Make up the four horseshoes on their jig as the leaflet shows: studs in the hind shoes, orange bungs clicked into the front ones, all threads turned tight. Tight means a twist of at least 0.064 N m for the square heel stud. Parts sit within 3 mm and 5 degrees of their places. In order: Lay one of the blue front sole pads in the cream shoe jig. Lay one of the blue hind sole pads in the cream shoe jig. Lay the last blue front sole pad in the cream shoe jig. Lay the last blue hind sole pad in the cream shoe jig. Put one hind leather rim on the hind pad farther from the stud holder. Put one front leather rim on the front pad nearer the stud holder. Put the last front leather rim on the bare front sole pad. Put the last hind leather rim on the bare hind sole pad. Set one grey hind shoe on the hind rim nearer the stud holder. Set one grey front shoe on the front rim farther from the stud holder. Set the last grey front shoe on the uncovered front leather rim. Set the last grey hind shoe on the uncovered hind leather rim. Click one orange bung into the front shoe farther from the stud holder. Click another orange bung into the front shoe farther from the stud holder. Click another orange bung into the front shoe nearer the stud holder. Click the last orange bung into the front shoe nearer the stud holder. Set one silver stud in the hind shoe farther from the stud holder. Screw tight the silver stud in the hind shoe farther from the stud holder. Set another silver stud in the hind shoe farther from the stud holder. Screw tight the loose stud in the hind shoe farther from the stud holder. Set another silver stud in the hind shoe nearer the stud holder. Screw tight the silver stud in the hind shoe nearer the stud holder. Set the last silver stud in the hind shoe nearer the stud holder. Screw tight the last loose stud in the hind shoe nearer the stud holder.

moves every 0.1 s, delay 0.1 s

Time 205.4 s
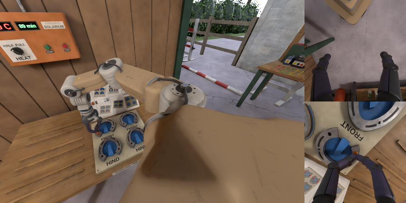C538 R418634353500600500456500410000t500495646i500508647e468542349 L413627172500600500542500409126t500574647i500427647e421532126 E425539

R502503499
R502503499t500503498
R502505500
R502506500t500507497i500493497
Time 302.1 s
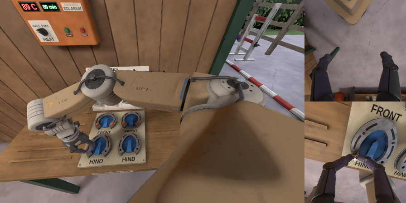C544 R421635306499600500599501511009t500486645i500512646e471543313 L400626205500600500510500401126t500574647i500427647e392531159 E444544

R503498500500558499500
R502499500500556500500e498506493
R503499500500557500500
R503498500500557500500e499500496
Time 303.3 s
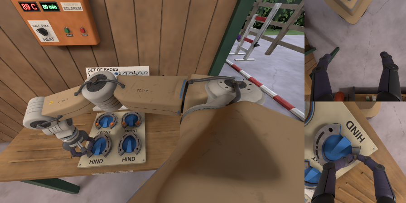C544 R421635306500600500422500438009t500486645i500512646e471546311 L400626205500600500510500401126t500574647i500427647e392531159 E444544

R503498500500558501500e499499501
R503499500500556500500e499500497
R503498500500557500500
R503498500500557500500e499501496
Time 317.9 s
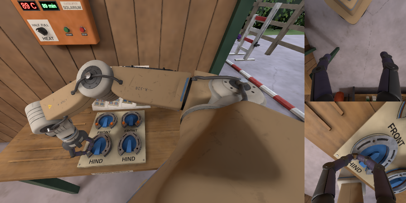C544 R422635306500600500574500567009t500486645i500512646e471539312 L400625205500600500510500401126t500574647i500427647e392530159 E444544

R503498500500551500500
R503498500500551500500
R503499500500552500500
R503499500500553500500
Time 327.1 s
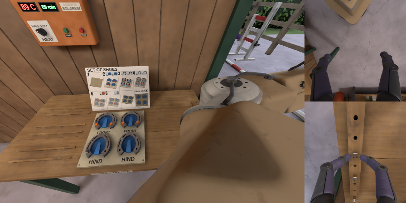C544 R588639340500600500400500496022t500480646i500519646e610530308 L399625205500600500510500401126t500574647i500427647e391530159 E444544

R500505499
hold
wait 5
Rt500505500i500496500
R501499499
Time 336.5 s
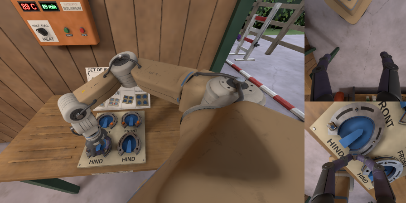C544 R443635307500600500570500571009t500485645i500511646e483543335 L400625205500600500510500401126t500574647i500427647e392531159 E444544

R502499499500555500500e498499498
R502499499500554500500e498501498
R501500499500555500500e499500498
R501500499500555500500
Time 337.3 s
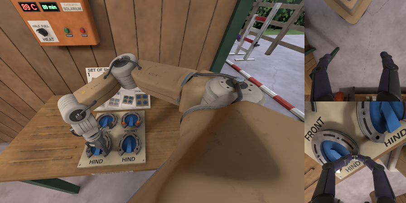C544 R443636306500600500564500423009t500485645i500511646e482542334 L400626205500600500510500401126t500574647i500427647e392531159 E444544

R501499500500554500500e500502499
R501499500500555500500e499500498
R501500500500555500500e499499498
R501500500500554500500e500501499
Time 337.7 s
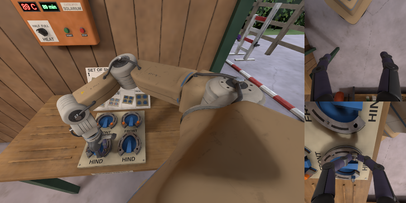C544 R443636306500600501487501401009t500485645i500511646e482543334 L400626205500600500510500401126t500574647i500427647e392531159 E444544

R501499500500555500500e500501499
R501499501499554500500e500502500
R501500501500555501500e499501499
R502500501500555501500e498500499
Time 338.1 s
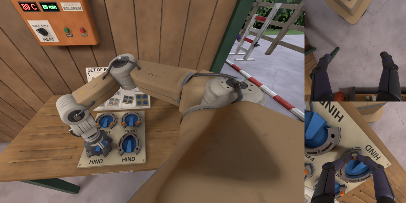C544 R443636307500600500418500443009t500485645i500511646e482543334 L400626205500600500510500401126t500574647i500427647e392531159 E444544

R502499501500555500500e499501499
R502500501500554500500
R502500500500554500500
R502500500500552501500
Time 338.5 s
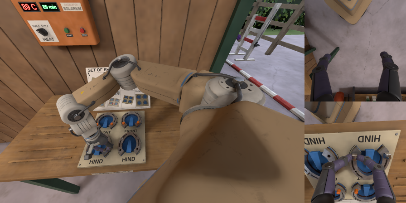C544 R442636307500600500401500511009t500485645i500511646e482544334 L400626205500600500510500401126t500574647i500427647e392531159 E444544

R502500500500531501500
R502499500500511500500
hold
hold
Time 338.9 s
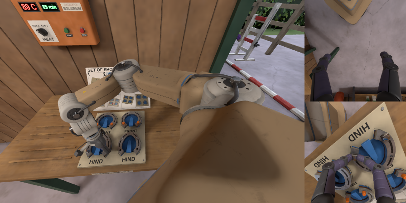C544 R443636307500600500418500557009t500485645i500511646e483547334 L400626205500600500510500401126t500574647i500427647e392531159 E444544

Rt500504498i500492497
Rt500500501i500499500
Rt500498500i500502500
Rt500496500i500504500
Rt500494500i500508500
Ri500508500
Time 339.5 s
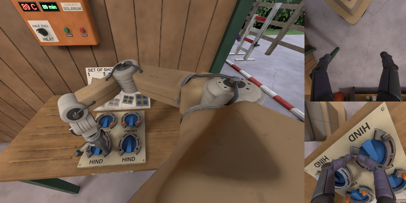C544 R443636307500600500418500557015t500482645i500514646e483547334 L400626205500600500510500401126t500574647i500427647e392531159 E444544

Rt500498500i500505500
hold
R501499500500488500500e499494499
R501499500500465500500
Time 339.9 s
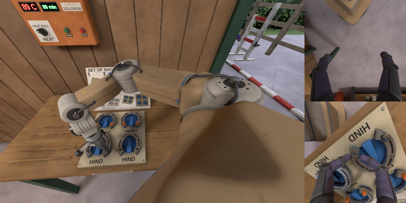C544 R443636307500600500414500550025t500479646i500520646e483546334 L400626205500600500510500401126t500574647i500427647e392531159 E444544

R501498500500449500500
R502498499500443500500
R502497499499443500500e498486498
R502498500499443500500
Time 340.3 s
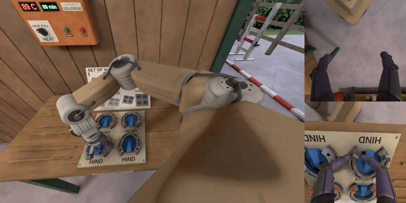C544 R443636307500600500404500473025t500479646i500520646e482541333 L400626205500600500510500401126t500574647i500427647e392531159 E444544

R502498500500443500500
R502498500500445500500
R502498499500443500500e495487494
R502499500500444500500
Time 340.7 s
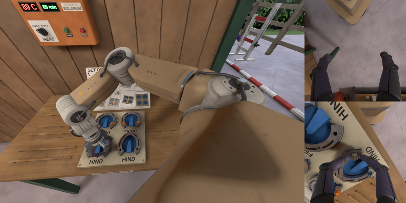C544 R443635306500600500458500409025t500479646i500520646e480536332 L400626205500600500510500401126t500574647i500427647e392531159 E444544

R502499500500443500500
R502498500499444500500
R502498500499444500500e497488495
R502498501500444501500
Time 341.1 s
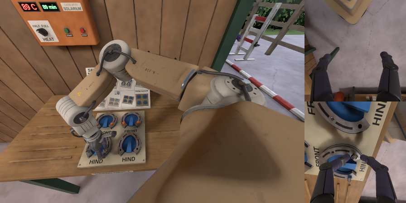C544 R443635306500600500531500405025t500479646i500520646e480533331 L400626205500600500510500401126t500574647i500427647e392531159 E444544

R502498501500443501500e498495495
R503499501500445500500e500501500
R502499501500445500500e500502501
R502498501500444500500e500502500
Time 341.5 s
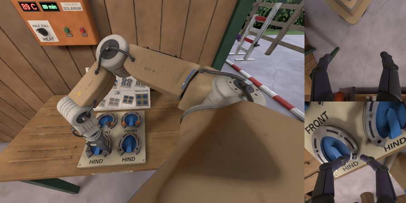C544 R443635307500600500596500471025t500479646i500520646e479530329 L400626205500600500510500401126t500574647i500427647e392531159 E444544

R502498501500443500500e500503500
R502499501500443500500
R501499501500445500500e499500499
R501499500500444500500e500504501
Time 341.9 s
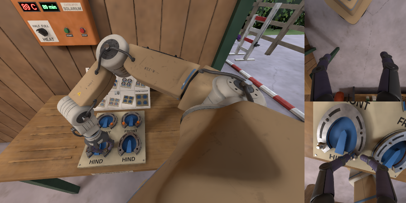C544 R443635307500600500590500544025t500479646i500520646e479529329 L400626205500600500510500401126t500574647i500427647e392531159 E444544

R501499501500456501500
R501499501500478500500
R501499500500495500500
hold
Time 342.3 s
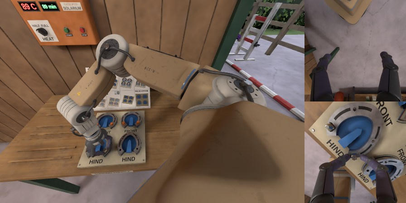C544 R443635307500600500557500582025t500479646i500520646e479529329 L400625205500600500510500401126t500574647i500427647e392531159 E444544

hold
Rt500504500i500495500
hold
Rt500504500
Rt500504500i500495500
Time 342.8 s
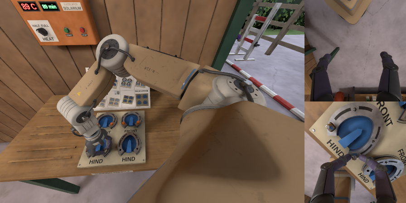C544 R443635307500600500557500582017t500483646i500516646e479529329 L400625205500600500510500401126t500574647i500427647e392531159 E444544

Rt500504500i500495500
Rt500499500i500495500
Rt500498500i500495500
Rt500503499i500496498
Rt500509497i500490495
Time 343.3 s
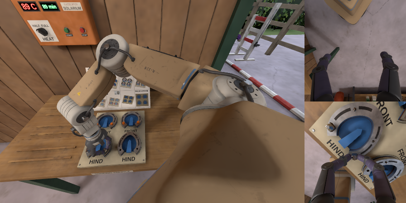C544 R443635307500600500557500582011t500484646i500511647e479529329 L400625205500600500510500401126t500574647i500427647e392531159 E444544

Rt500512496i500485493
R502499500500512500500t500511496i500485493
R502498500500534500500
R502498500500550500500
R502499499500554500500
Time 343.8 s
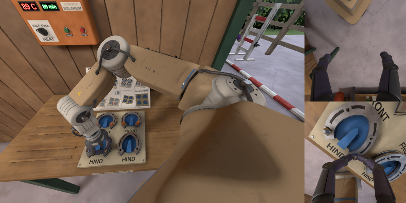C544 R443635307500600500581500558009t500485646i500511646e480532331 L400625205500600500510500401126t500574647i500427647e392531159 E444544

R502499499500553500500
R502498499500555501500
R502498500500554500500
R501499499500553500500
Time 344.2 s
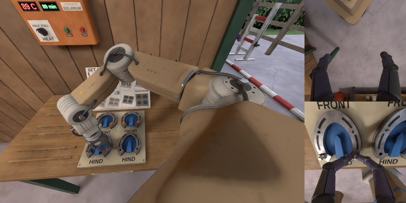C544 R444635307500600500598500480009t500485646i500511646e482538334 L400625205500600500510500401126t500574647i500427647e392531159 E444544

R501499499500554500500e500509500
R501498500500554500500
R501499500500555500500
R501499500500555500500e501506500
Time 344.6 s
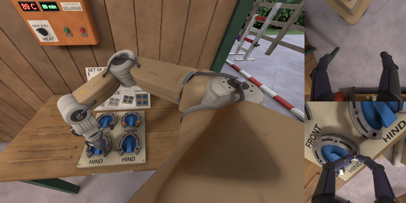C544 R443635307500600500561500421009t500485646i500511646e482541334 L400625205500600500510500401126t500574647i500427647e392531159 E444544

R501498500500555500500e498501498
R501498500500554500500e498499498
R501499500500555500500e500501499
R501499500500554500500e500500499
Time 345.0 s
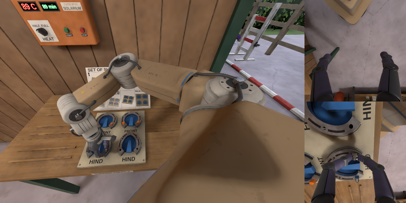C544 R443635307500600500473500404009t500485646i500511646e482543334 L400625205500600500510500401126t500574647i500427647e392531159 E444544

R501498500500555500500
R501498500500554500500e498500498
R501499501500555500500e498497498
R501498501500553500500e499499499
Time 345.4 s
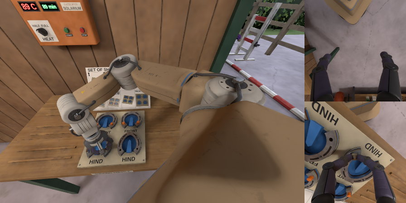C544 R443635307500600500411500455009t500485646i500511646e482542334 L400625205500600500510500401126t500574647i500427647e392531159 E444544

R501498501500554501500
R501499501500554501500
R502499501500541500500
R502498500500521500500
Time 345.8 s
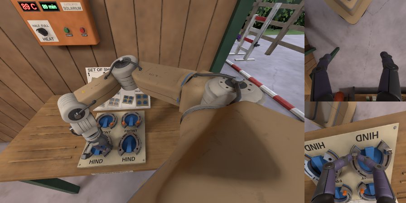C544 R443635307500600500405500532009t500485646i500511646e483546335 L400625205500600500510500401126t500574647i500427647e392531159 E444544

hold
hold
Rt500508497i500489496
Rt500503499i500496499
Rt500499500i500501500
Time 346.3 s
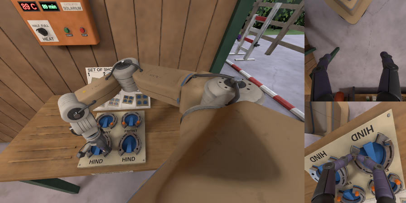C544 R443635307500600500409500542011t500485646i500512647e483546335 L400625205500600500510500401126t500574647i500427647e392531159 E444544

Rt500497500i500503500
Rt500495500i500505500
Rt500493500i500508500
Rt500497500i500506500
hold
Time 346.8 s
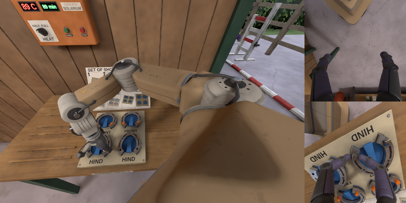C544 R443635307500600500409500542024t500478646i500519647e483546335 L400625205500600500510500401126t500574647i500427647e392531159 E444544

R502499501500496500500e499496499
R501499500500476500500e498492498
R501499499500455500500
R502498499500445500500
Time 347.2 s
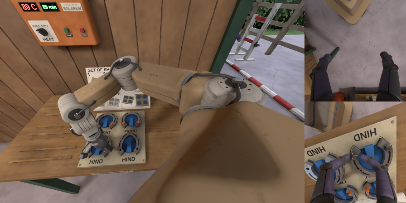C544 R443636307500600500400500507024t500479646i500520647e482544334 L400626205500600500510500401126t500574647i500427647e392531159 E444544

R502498499500445500500
R501498499500444500500e497488496
R502499500500443500500
R502498500500444500500e495487495
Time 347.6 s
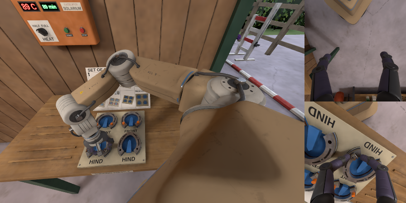C544 R443635307500600500428500430024t500479646i500520647e481539333 L400625205500600500510500401126t500574647i500427647e392531159 E444544

R502498500500443500500
R502499500500444500500
R502499500499444500500e497489494
R502498500499444500500
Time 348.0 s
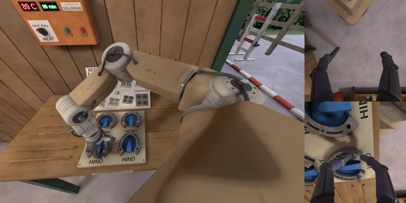C544 R443635307500600500507500400024t500479646i500520647e480533331 L400626205500600500510500401126t500574647i500427647e392531159 E444544

R503498500500444500500
R503499501500443500500
R502499501500444501500e499498497
R502499501500445500500e500500501
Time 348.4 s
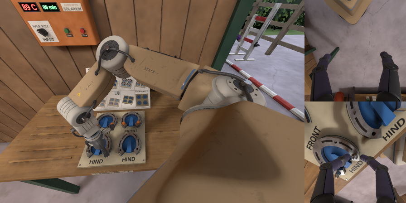C544 R443635307500600500579500439024t500479646i500520647e479529329 L400626205500600500510500401126t500574647i500427647e392531159 E444544

R502498501500443500500e500503500
R501498501500444500500
R502499501500445500500e499501498
R501499501500444501500e500502500
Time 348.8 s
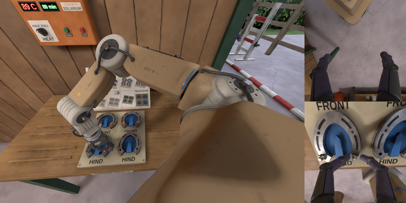C544 R443635307501600500599499510024t500479646i500520647e479529329 L400625205500600500510500401126t500574647i500427647e392531159 E444544

R501499501500444501500e500502500
R501499501500443500500e500502501
R501500500500447500500e500505501
R501499500500467500500
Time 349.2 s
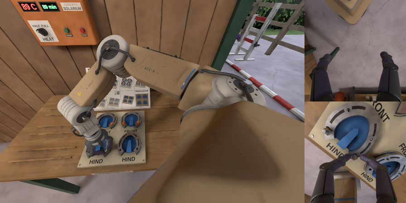C544 R443635307500600500558500581024t500479646i500520647e479529330 L400626205500600500510500401126t500574647i500427647e392531159 E444544

R502499501500489500500
R502499500
hold
Rt500505500i500495500
hold
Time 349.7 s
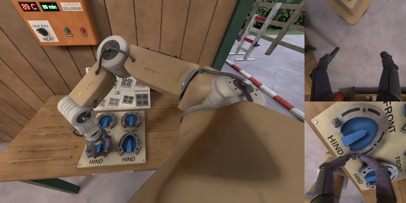C544 R443635307500600500541500591024t500479646i500520647e479530330 L400626205500600500510500401126t500574647i500427647e392531159 E444544

Ri500495500
Rt500505500i500495500
Rt500499500i500495500
Rt500499500i500495500
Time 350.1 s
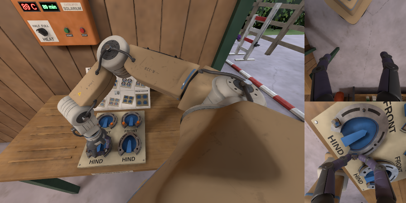C544 R443635307500600500542500591013t500485646i500514647e479530330 L400626205500600500510500401126t500574647i500427647e392531159 E444544

Rt500501500i500499500
Rt500506498i500494497
R501499500t500510496i500488494
Rt500512495i500484492
R501498500500504500500t500511496i500485493
R502498500500524500500
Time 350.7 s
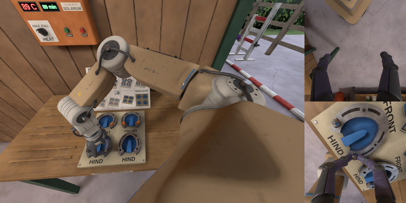C544 R443636307500600500542500591009t500486645i500511646e479530330 L400626205500600500510500401126t500574647i500427647e392531159 E444544

R502499500500545500500
R502499500500555500500
R502498500500557500500
R502498500500556500500
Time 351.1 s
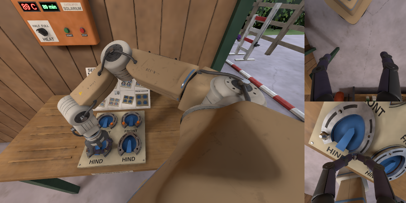C544 R443636307500600500589500545009t500486646i500511646e481535332 L400626205500600500510500401126t500574647i500427647e392531159 E444544

R501499499500556500500
R501499499501556500500
R501498499501557500500
R501499499500557500500
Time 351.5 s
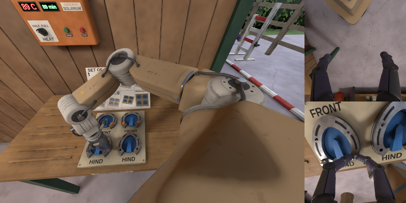C544 R443636307500600500592500462009t500486646i500511646e482541334 L400626205500600500510500401126t500574647i500427647e392531159 E444544

R501499500500557501500e500507500
R501498500500556500500e501501500
R501498500500557500500e500499499
R501499500500556500500e500500499
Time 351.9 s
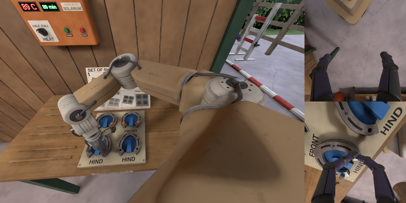C544 R443636307500600500531500405009t500486646i500511646e482543334 L400626205500600500510500401126t500574647i500427647e392531159 E444544

R501499500500556500500e498500498
R501498500500556500500
R501498500500557500500e498500498
R501499500500557500500e499498498
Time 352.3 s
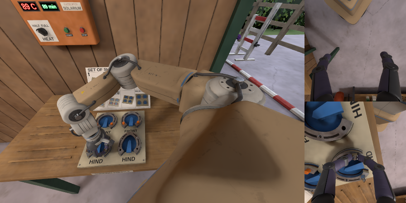C544 R443635307500600500449500414009t500486646i500511646e482543334 L400625205500600500510500401126t500574647i500427647e392531159 E444544

R501498501500557500500e498498498
R501498501500556501500e501499501
R501499501500557501500e501501501
R501498501500557500500
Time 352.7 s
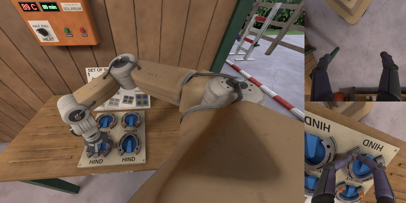C544 R443636307500600500402500483009t500486646i500511646e482543334 L400626205500600500510500401126t500574647i500427647e392531159 E444544

R502498501500553500500
R502499501500533500500
R502499500500512500500
hold
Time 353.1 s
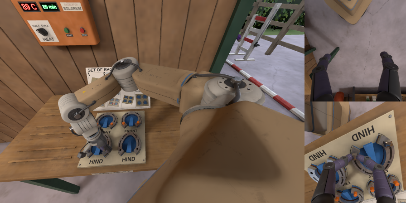C544 R443636307500600500410500543009t500486646i500511646e483546334 L400626205500600500510500401126t500574647i500427647e392531159 E444544

R501498500
Rt500508497i500489496
Rt500503499i500496499
Rt500499500i500501500
Rt500497500i500503500
Rt500495500i500505500
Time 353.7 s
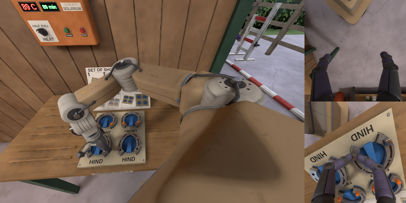C544 R443636307500600500410500543012t500484646i500513647e483546334 L400626205500600500510500401126t500574647i500427647e392531159 E444544

R502499500t500494500i500508500
Rt500496500i500506500
Rt500499500
R502499500500496500500
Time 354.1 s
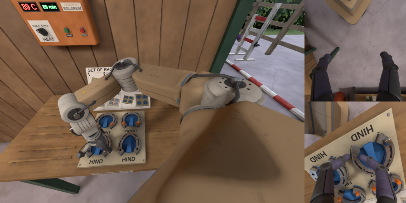C544 R443636307500600500410500543024t500478646i500519646e483546334 L400626205500600500510500401126t500574647i500427647e392531159 E444544

R502499500500476500500e499493499
R501498500500455500500
R501498499500446500500
R502498499500444500500
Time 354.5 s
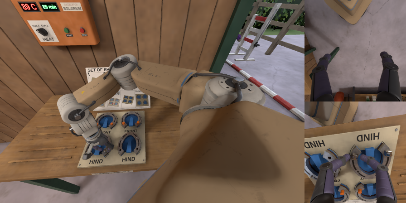C544 R443636307500600500401500488024t500479646i500520646e482543334 L400626205500600500510500401126t500574647i500427647e392531159 E444544

R502498500500444500500e498487497
R502499500499444500500
R501498500499443500500
R502498499500443500500e495488494
